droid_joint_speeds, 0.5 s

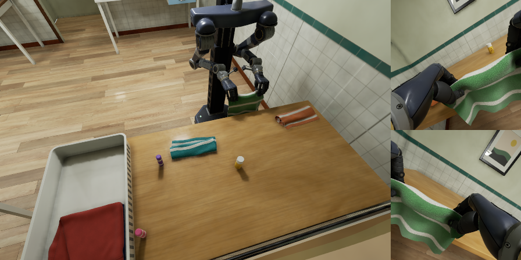R joints -4 -30 -22 134 -30 -36 28, 388 -83 916, 54 18 -82, 84 0 55, 6, tips 20 33 125, 23 57 127, 2 52 128, -13 48 122, -28 49 109. L joints 20 -38 -34 134 -13 -30 1, 387 89 916, 54 -17 -82, -84 0 -55, 6, tips 21 -32 125, 21 -55 127, 2 -51 127, -12 -47 121, -28 -49 109. Torso joints 555. Base. Camera 1158 -553 1733, -58 14 -80, 26 97 -1

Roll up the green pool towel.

[0.00, 0.11, 0.08, -0.14, 0.11, 0.03, -0.03, 1.00, 0.000, 0.000, 0.000, 0.000, 0.000, 0.000, 0.000, 0.000, 0.000, 0.000, 0.000, 0.000, 0.000, 0.000, 0.000, 0.03, 0.15, 0.02, -0.14, 0.06, -0.02, 0.02, 1.00, 0.000, 0.000, 0.000, 0.000, 0.000, 0.000, 0.000, 0.000, 0.000, 0.000, 0.000, 0.000, 0.000, 0.000, 0.000, 0.000, 0.000, 0.000, 0.000]
